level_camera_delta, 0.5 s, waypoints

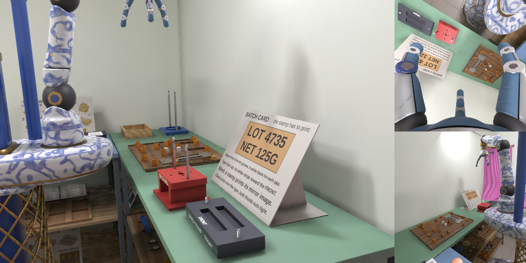R -158 -154 1130, 0 100 0, -28 0 96, 142, tips 0 -82 147, 71 41 147, -71 41 147. Base. Camera 422, -1 18 98, 100 3 0

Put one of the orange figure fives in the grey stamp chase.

R500500501 B538501519
